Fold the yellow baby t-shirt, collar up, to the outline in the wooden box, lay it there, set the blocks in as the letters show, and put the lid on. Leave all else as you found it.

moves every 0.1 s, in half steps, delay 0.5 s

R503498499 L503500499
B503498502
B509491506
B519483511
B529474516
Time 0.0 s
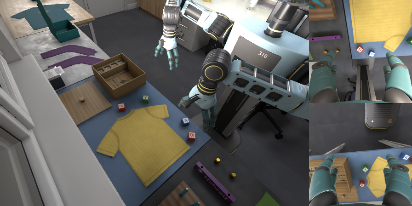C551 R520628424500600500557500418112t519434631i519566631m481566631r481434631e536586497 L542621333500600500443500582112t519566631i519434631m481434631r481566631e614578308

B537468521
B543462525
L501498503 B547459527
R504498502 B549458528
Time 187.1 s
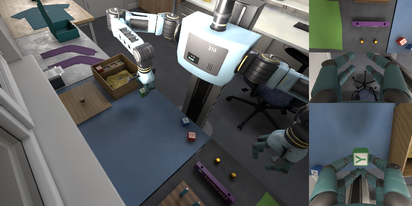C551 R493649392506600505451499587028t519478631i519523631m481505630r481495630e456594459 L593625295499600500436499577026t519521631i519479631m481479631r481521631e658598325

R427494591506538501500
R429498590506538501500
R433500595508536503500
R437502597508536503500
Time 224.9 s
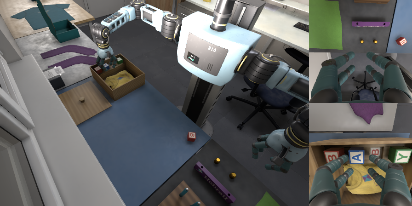C551 R435660447499600500576501565046t519465631i519527631m481526631r481474631e481601509 L593625295499600500436500577026t519521631i519479631m481479631r481521631e658598325

R503488502t500502500
R503484502t500505500
R502480501t500505500
R503478499
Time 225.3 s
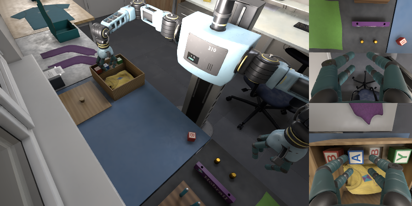C551 R435660447499600500576500565046t519465631i519526631m481526631r481474631e481601509 L593625295499600500436500577026t519521631i519479631m481479631r481521631e658598325

R503476499
R504474498t500503500
R505474496t500503500
R506476494
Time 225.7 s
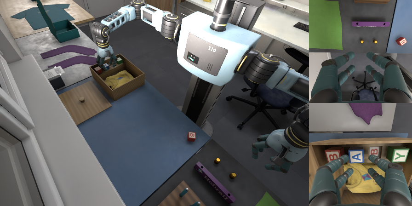C551 R435658448499600500576501565042t519468631i519526631m481526631r481474631e481601509 L593625295499600500436500577026t519521631i519479631m481479631r481521631e658598325

R508476495
R507480497
R506488499
hold
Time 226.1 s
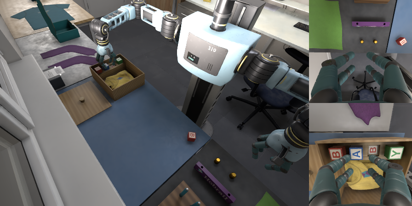C551 R435654447499600500576501565038t519472631i519526631m481526631r481474631e481601509 L593625295499600500436500577026t519521631i519479631m481479631r481521631e658598325

hold
hold
hold
R505496496500496500500t500495500i500505500m500506500r500494500
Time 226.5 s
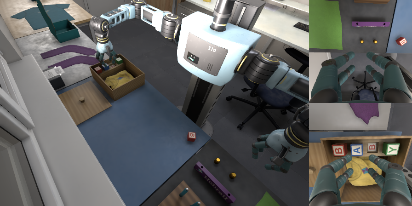C551 R436651446499600500576501565037t519473631i519526631m481526631r481474631e481601509 L593625295499600500436500577026t519521631i519479631m481479631r481521631e658598325

R511494490500492500500t500490500i500510500m500510500r500490500
R514494485500486500500t500491500i500509500
R519494481500480500500
R523492479500474500500r500497500
R524492477498470499500
R528492475498466499500
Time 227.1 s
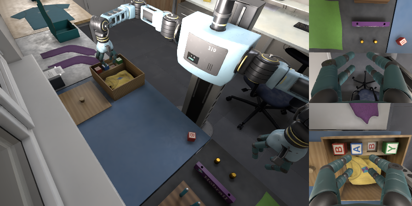C551 R437650446499600501576500565041t519471631i519528631m481528631r481472631e480601508 L593625295499600500436500577026t519521631i519479631m481479631r481521631e658598325

R531492470500464500500
R536492466500464500500
R539494461500464500500
R543496458500466500500
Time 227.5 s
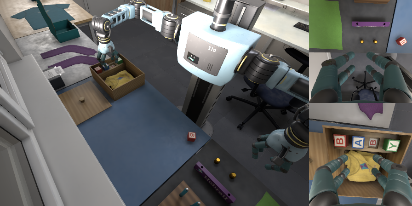C551 R440649442499600500565500576056t519464631i519536631m481535631r481465631e479600507 L593625295499600500436500577026t519521631i519479631m481479631r481521631e658598325

R547498454500466500500
R554498447501464498500
R559498440499464497500
R565500434498464499500
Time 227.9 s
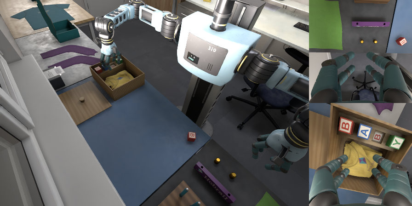C551 R446648436499600500548500588056t519464631i519536631m481535631r481464631e477600506 L593625295499600500436500577026t519521631i519479631m481479631r481521631e658598325

R572500430498466499500
R577502426500466500500e456486435 Le500500500
R581502423500464500500
R582502422500464500500
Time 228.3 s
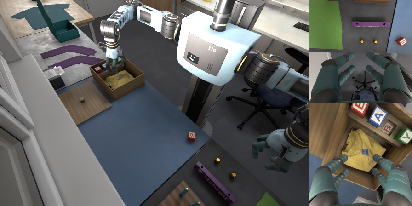C551 R454648427499600501529500596056t519464631i519536631m481535631r481464631e473599501 L593625295499600500436500577026t519521631i519479631m481479631r481521631e658598325

R584502423498464499500
R587504422499464497500
R589506421499466497500e466486392
R590510420498466499500e474482383
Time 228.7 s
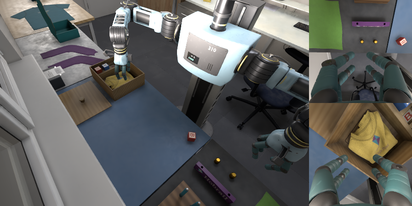C551 R466648414499600501508499600056t519464631i519536631m481535631r481464631e465597490 L593625295499600500436500577026t519521631i519479631m481479631r481521631e658598325

R592512421498466499500e484486374
R593514419498464499500
R595516420498464499500
R594516422497464498500
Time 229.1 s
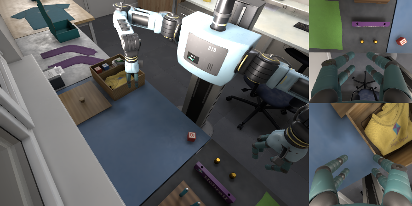C551 R479649403499600501490499599056t519464631i519536631m481535631r481464631e460596478 L593625295499600500436500577026t519521631i519479631m481479631r481521631e658598325

R593518423497464498500
R591516427498464499500
R589516429498464499500
R587516429498466499500
